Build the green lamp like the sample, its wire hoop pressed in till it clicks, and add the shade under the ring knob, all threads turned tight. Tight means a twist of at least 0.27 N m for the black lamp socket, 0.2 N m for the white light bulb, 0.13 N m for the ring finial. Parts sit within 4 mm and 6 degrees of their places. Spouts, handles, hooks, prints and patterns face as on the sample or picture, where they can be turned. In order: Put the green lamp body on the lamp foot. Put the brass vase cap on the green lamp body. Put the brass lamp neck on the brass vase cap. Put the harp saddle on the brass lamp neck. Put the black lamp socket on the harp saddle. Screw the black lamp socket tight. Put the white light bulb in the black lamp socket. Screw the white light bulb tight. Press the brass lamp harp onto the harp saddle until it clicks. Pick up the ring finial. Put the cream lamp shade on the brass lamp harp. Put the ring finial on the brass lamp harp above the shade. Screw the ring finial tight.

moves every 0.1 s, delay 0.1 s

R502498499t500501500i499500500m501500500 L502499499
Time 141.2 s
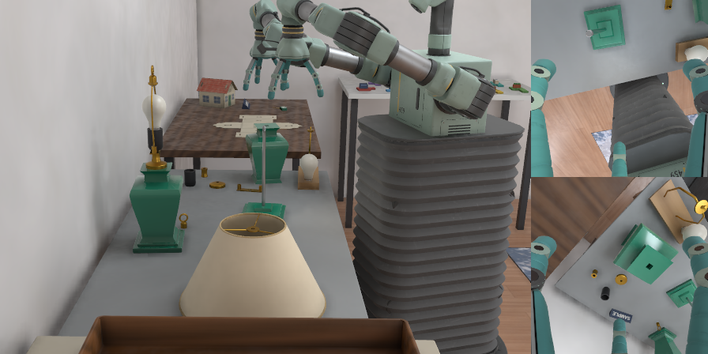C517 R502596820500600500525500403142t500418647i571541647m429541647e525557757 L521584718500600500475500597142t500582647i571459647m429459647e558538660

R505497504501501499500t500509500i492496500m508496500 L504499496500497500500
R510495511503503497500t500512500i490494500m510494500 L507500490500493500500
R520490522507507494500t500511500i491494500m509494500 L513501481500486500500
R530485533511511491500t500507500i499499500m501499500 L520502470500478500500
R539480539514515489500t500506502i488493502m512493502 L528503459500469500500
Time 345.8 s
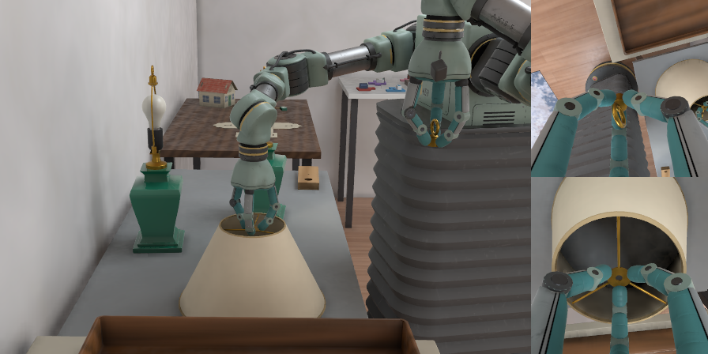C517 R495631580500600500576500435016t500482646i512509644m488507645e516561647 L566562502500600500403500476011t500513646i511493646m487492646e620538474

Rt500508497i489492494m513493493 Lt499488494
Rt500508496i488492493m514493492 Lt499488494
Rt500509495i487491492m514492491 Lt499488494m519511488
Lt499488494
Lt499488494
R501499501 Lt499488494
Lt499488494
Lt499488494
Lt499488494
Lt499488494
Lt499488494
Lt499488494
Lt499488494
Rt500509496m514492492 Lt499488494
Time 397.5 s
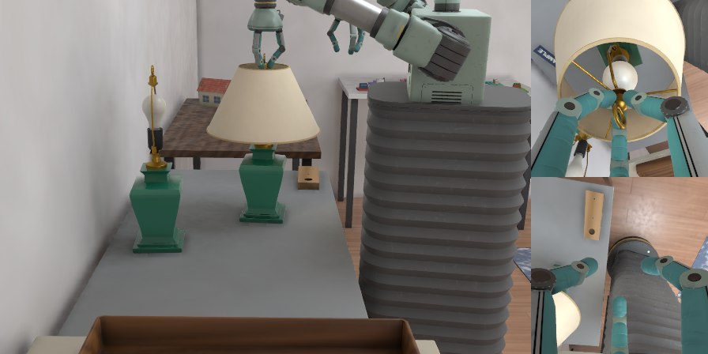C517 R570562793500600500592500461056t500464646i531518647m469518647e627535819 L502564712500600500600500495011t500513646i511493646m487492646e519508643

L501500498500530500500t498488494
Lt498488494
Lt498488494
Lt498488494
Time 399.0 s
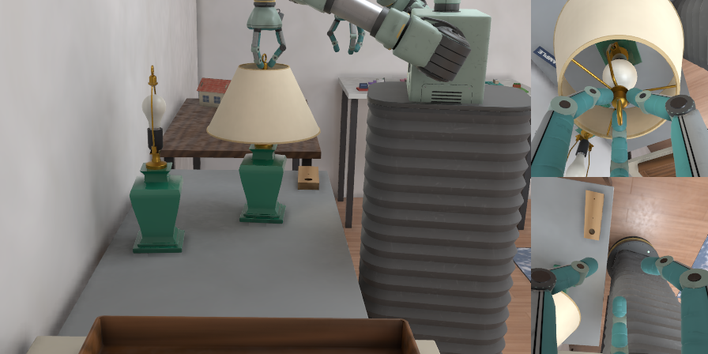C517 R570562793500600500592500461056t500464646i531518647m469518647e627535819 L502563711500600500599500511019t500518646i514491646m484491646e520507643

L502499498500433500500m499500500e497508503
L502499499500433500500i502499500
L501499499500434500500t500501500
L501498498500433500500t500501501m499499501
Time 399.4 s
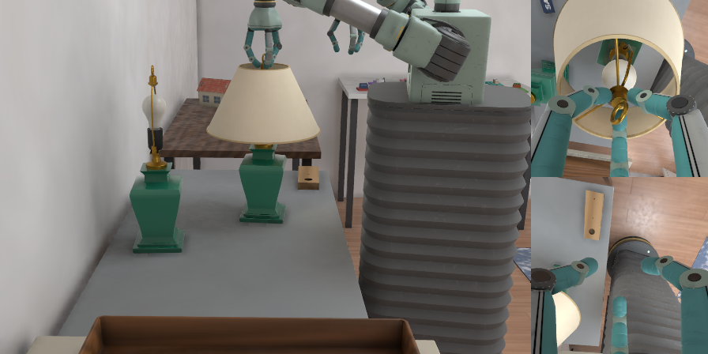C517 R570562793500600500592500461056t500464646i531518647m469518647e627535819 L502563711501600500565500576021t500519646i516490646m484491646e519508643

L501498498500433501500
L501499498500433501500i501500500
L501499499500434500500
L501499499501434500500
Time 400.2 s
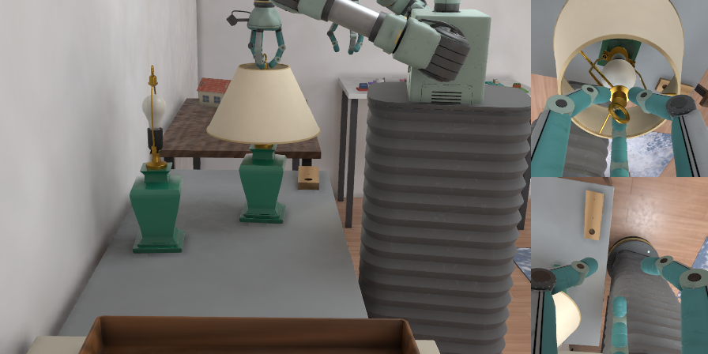C517 R570562793500600500592500461056t500464646i531518647m469518647e627535819 L502563711500600501427500569024t500520647i517490646m483490647e517512642

L501499499500433500500
L502498499500433500500
L502499499500434500500t500495500i497502500m504503500e497510505
L502499498500434500500i496502500m505503500
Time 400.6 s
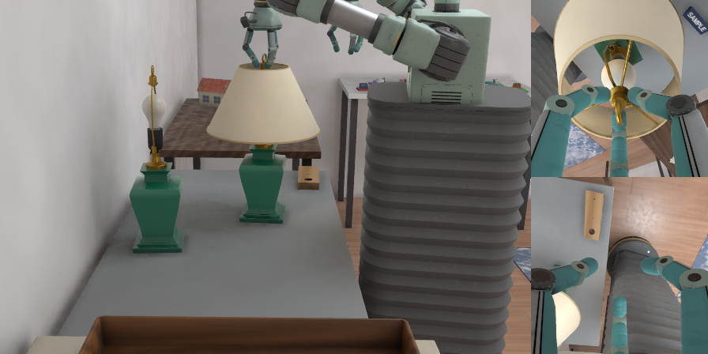C517 R570562793500600500592500461056t500464646i531518647m469518647e627535819 L502563711500600500400500500024t500519647i517490646m483490647e517514643

L501500498500437500500t500494500i496502500m505503500
L501499498500452500500t500499500i496502500m505503500
L501499498500471500500i496502500m501501499
L502499499500486500500t500495497i495503497m506504496
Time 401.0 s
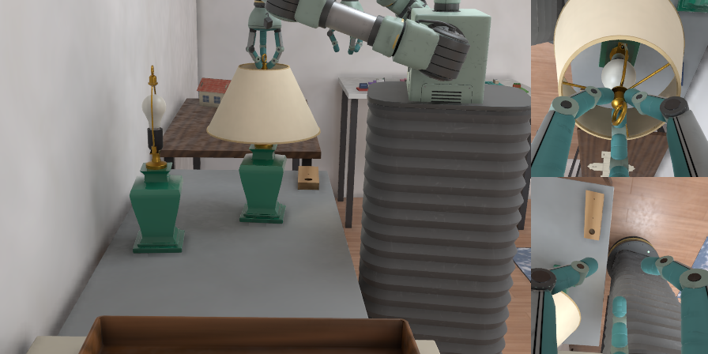C517 R570562793500600500592500461056t500464646i531518647m469518647e627535819 L502563711500600500421500439015t500515647i514492647m487492648e516517643

L501499499500497500500t500489495i490505494m511508493
L501499498500516500500t500486493i486507491m516510490
L501499498500536500500m515510491
L501498498500555500500
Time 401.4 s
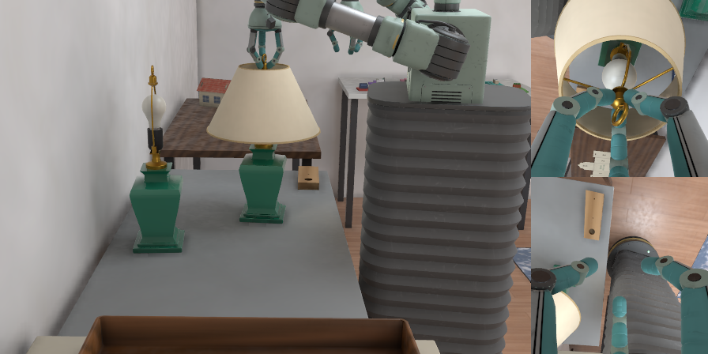C517 R570562793500600500592500461056t500464646i531518647m469518647e627535819 L502564711500600500420500440012t500514646i512493646m488492646e516517643

L501498499500565500500
L501498499500570500500t500488494e503495502
L501498499501572500500
L501499498501573500500
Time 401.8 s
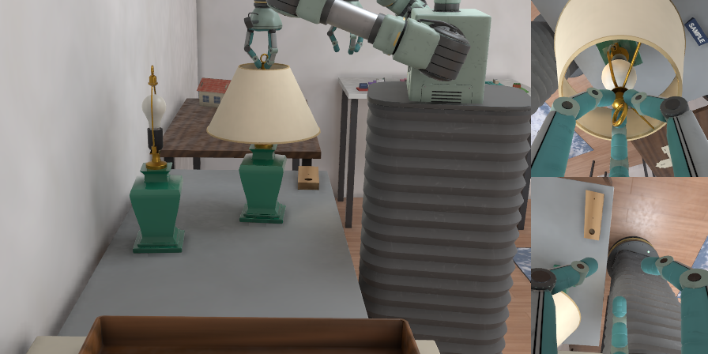C517 R570562793500600500592500461056t500464646i531518647m469518647e627535819 L502564711500600500400500508012t500514646i512493646m488493646e517514643

L501498498501573500500
L502498498500573501500
L502498499500572501500
L502499499500572500500
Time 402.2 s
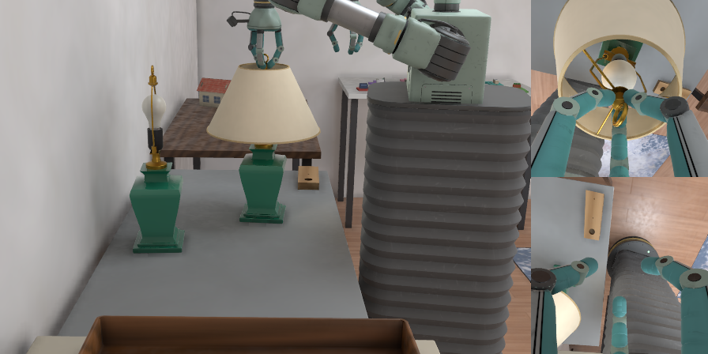C517 R570562793500600500592500461056t500464646i531518647m469518647e627535819 L502564711500600500438500579012t500514646i512493646m488493646e517512642

L502499499500572500500
L501498498500573500500
L502498498500573500500i488509493
L501498498500573500500
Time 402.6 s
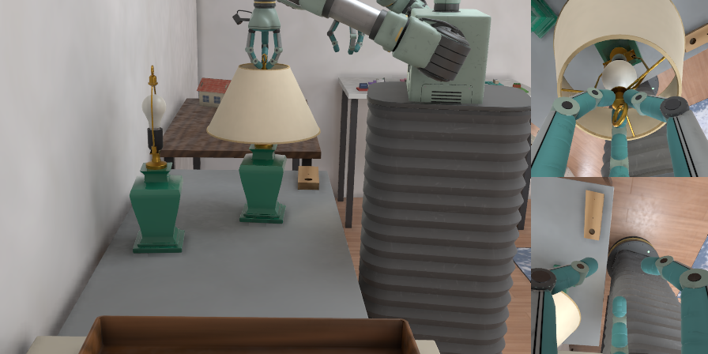C517 R570562793500600500592500461056t500464646i531518647m469518647e627535819 L502564711500600500515500599012t500514646i512493646m488493646e518510643

L502498498500573500500
L501498498500573500500e501500504
L501499498500572500500
L501499498500572500500
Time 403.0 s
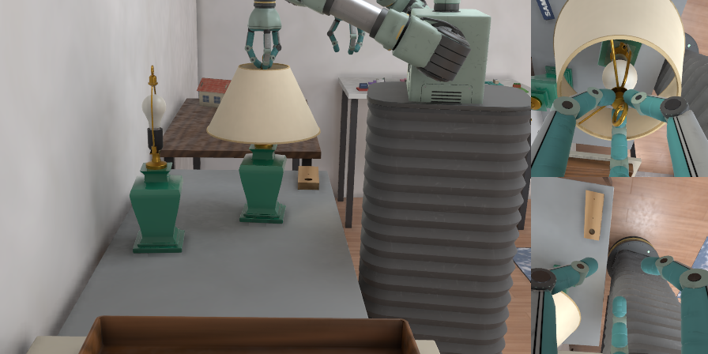C517 R570562793500600500592500461056t500464646i531518647m469518647e627535819 L502564711500600500583500556012t500514646i512493646m488493646e519508643

L502498498500572500500
L502498498500573500500
L502498498500569500500
L501499498500551500500
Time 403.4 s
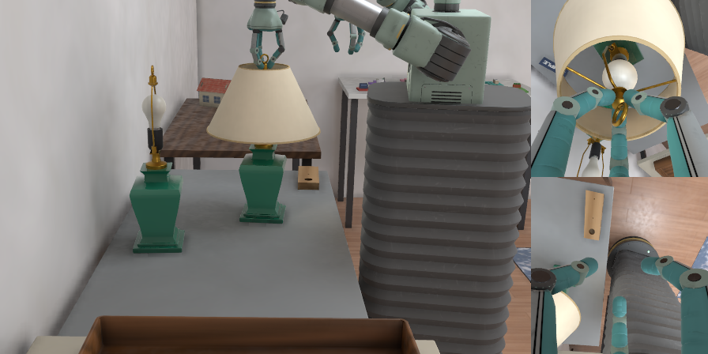C517 R570562793500600500592500461056t500464646i531518647m469518647e627535819 L502564711500600500597500477012t500514646i512493646m488493646e520507643

L501498498500530500500
hold
Lm514511491
hold
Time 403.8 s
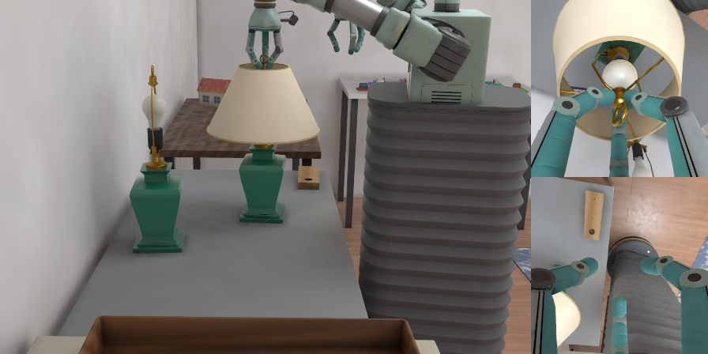C517 R570562793500600500592500461056t500464646i531518647m469518647e627535819 L502564711500600500583500444012t500514646i512493646m488493646e520506643

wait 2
L502498498500499500500t500491496i490506495m511508494
L501498498500498500500t500497499i497502498m504503498
L501498498500496500500t500501500i501500500m499500500
L501497498500492500500t500502500i502499500m498499500
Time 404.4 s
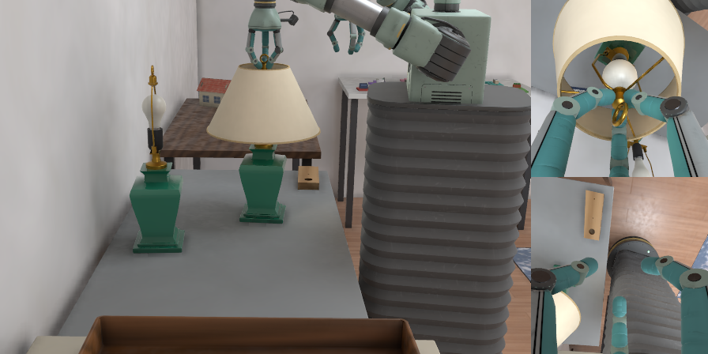C517 R570562793500600500592500461056t500464646i531518647m469518647e627535819 L502564711500600499584500445013t500514647i513493646m488493647e520506643

L502498498500475500500t500503500i502499500m497499500
L502498499500455500500t500503500i503498500m497499500
L501498499500440500500
L501499499500434500500i501499500m498499500
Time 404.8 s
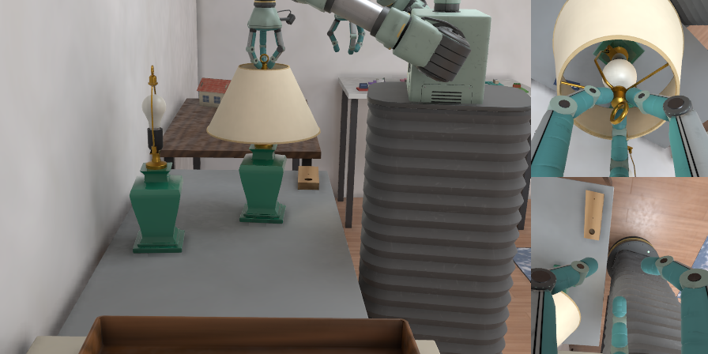C517 R570562793500600500592500461056t500464646i531518647m469518647e627535819 L502563711500600499594499466019t500518647i516492646m485491647e520506643

L501499499500432500500t500501500e497507502
L501499498500432501500
L501499498500432501500
L501499498500432501500t500501500
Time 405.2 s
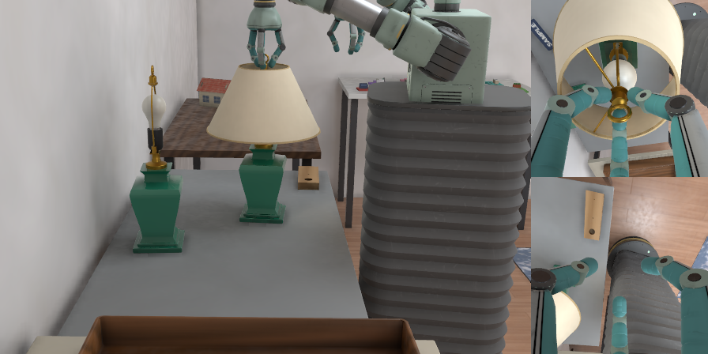C517 R570562793500600500592500461056t500464646i531518647m469518647e627535819 L502563711501600499592500540022t500519647i517491646m483490647e520507643

L501499498501432500500
L502499498501431500500i501499501
L502499498501431500500
L501499498500431500500i500499500e497509503
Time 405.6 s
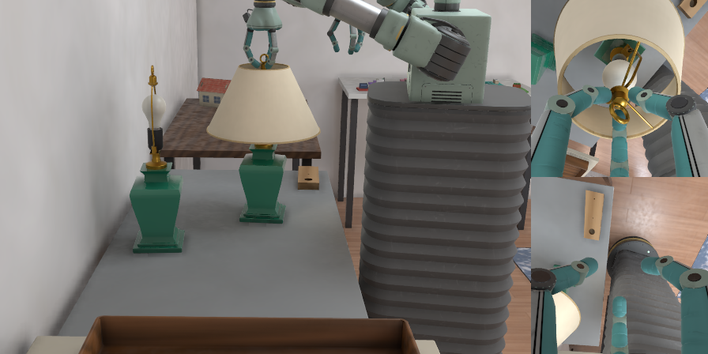C517 R570562793500600500592500461056t500464646i531518647m469518647e627535819 L502563711500600500538500592023t500520647i517491646m483490647e519509643

L501499499500432500500
L501499499500432500500
L502498499500432500500
L501498498500432500500
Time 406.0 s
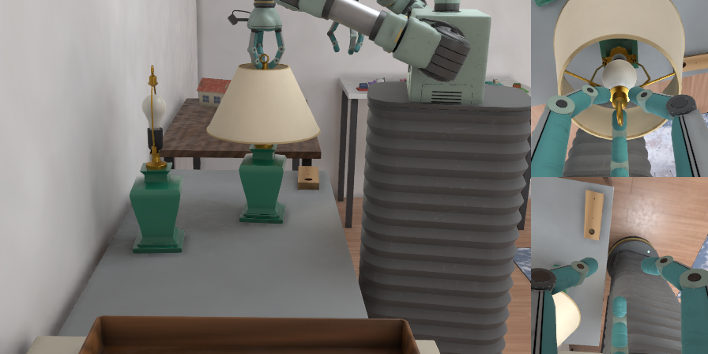C517 R570562793500600500592500461056t500464646i531518647m469518647e627535819 L502563711500600500462500593023t500520647i517490647m483490647e518511643

L502499498500432500500
L501499498500432500500
L501499499500432500500e497511504
L501499499500431500500t500495500i497502500m504502500
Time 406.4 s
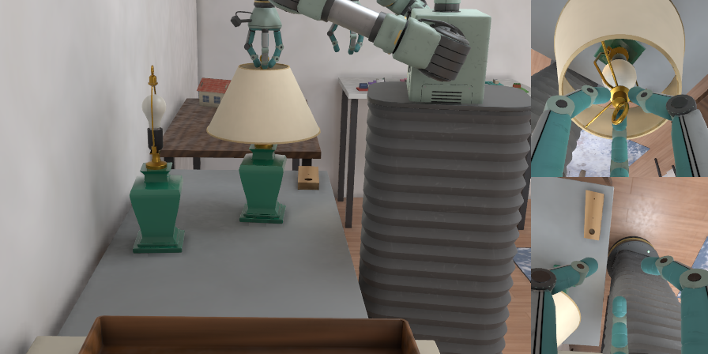C517 R570562793500600500592500461056t500464646i531518647m469518647e627535819 L502563711500600500408500540023t500520647i517490646m483490647e517513642

L502499499500431500500t500494500i496503500m505503500
L502500498500435500500t500494500
L502499498500452500500t500494500i496503500m505503500
L501499498500471500500t500499499i495503500m501501499
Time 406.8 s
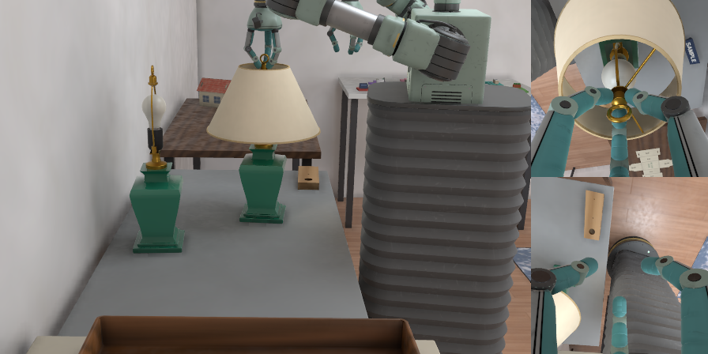C517 R570562793500600500592500461056t500464646i531518647m469518647e627535819 L502563711500600500407500464016t500515647i514492647m487492647e516516643

L501499498500486500500t500495498i495502498m505504497
L501499498500497500500t500491495i490505494m511507493
L501499498500516500500t500488494i487507492m514509492
L501499498500536500500t500490495i490505493m512508493
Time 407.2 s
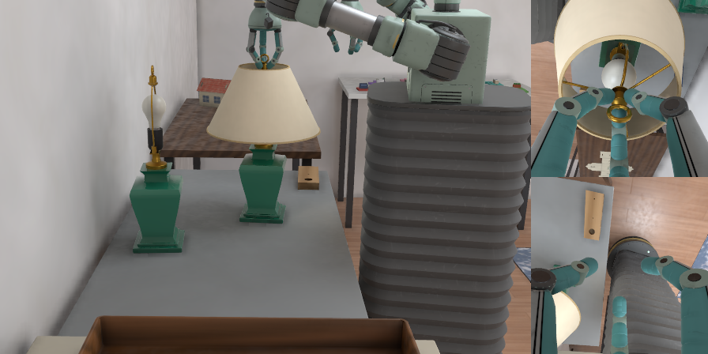C517 R570562793500600500592500461056t500464646i531518647m469518647e627535819 L502563711500600500419500441013t500514647i513493647m487492647e516517643

L502499498500555500500t500491496i490506494m511507494
L502499499500565500500
L502499498500570500500i491507495m512506494
L501499498500572500500m513506493e502496502
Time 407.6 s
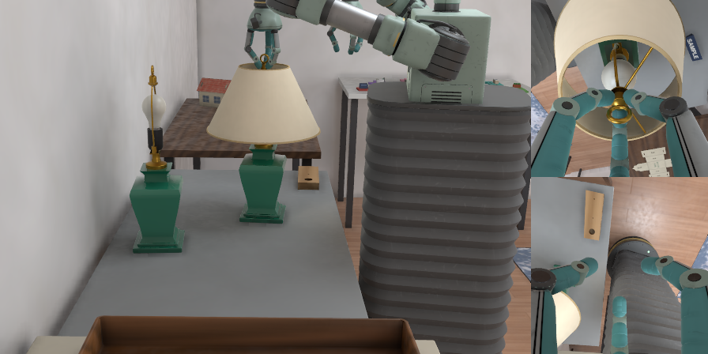C517 R570562793500600500592500461056t500464646i531518647m469518647e627535819 L502564711500600500401500487012t500514647i512492646m487493647e516515643

L501499498501572500500t500489494i489508493m514507492
L501499498501572500500t500488494i487509492m516508491
L501499498500572500500
L501498498500573501500t500488494
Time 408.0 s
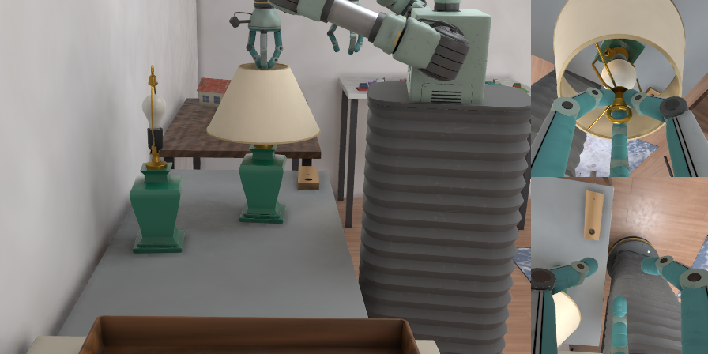C517 R570562793500600500592500461056t500464646i531518647m469518647e627535819 L502564711501600500423500563012t500513647i512492646m488493646e517513642

L501499498500573501500
L501499498500573500500
L501499498500573500500
L501498499500573500500
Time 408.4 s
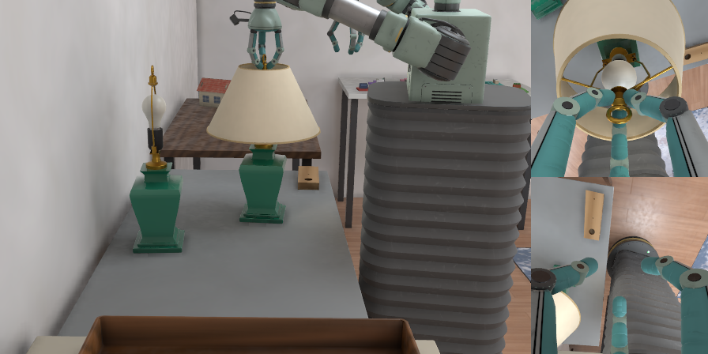C517 R570562793500600500592500461056t500464646i531518647m469518647e627535819 L502564711500600500494500600012t500513647i512493646m488493646e518510642

L501498498500573500500
L501498498500572500500
L501499498500572500500
L501499499500572500500e501501504
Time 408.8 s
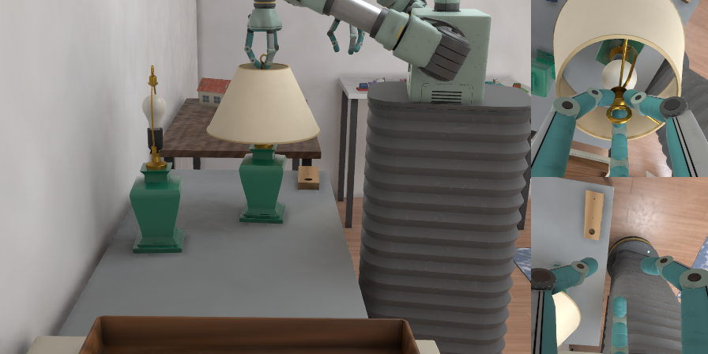C517 R570562793500600500592500461056t500464646i531518647m469518647e627535819 L502564711501600500570500572012t500513647i512493646m488493646e519508643

L501499499500573500500
L501499499500572500500
L501498498500568500500
L501499499500560500500
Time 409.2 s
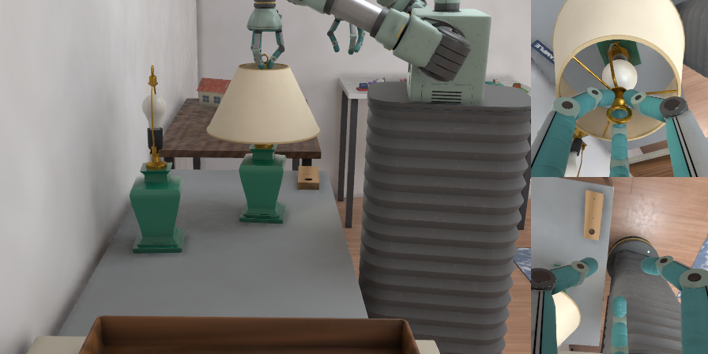C517 R570562793500600500592500461056t500464646i531518647m469518647e627535819 L502564711500600499600500498012t500513647i512493646m488493646e520507643

L501499499500542500500
Lt500492496i491507495m511505494
hold
hold
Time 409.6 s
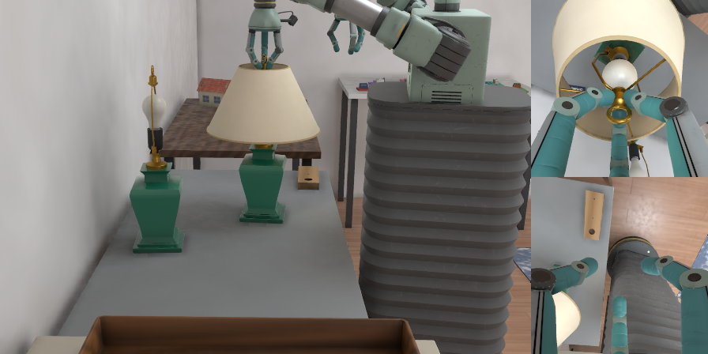C517 R570562793500600500592500461056t500464646i531518647m469518647e627535819 L502564711500600499584500446012t500514647i512493646m488493646e520506643

Lt500491496
hold
Lt500495498i495503498m506503498
L502498498501499500500t500501500i499500500m501500500
L502498498501497500500t500502500i501499500m499499500
L501498498500496500500t500503500i503499500m498499500
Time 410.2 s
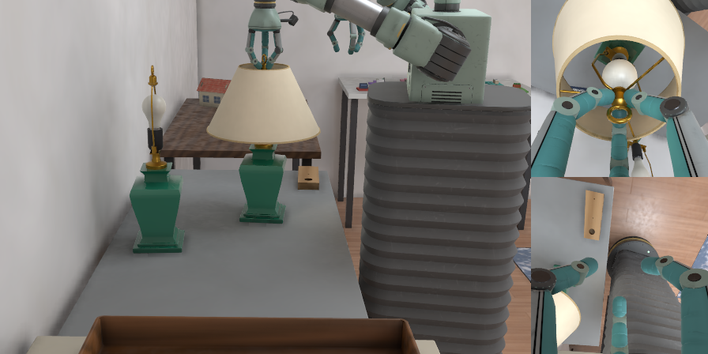C517 R570562793500600500592500461056t500464646i531518647m469518647e627535819 L502564711500600499584500445014t500515647i513492647m487492647e520506643

L501498498500484500500t500503499i503498499m497498499
L501498499500465500500t500503500i503498500
L502498499500447500500t500503500i502499500
L501498498500437500500m498499500
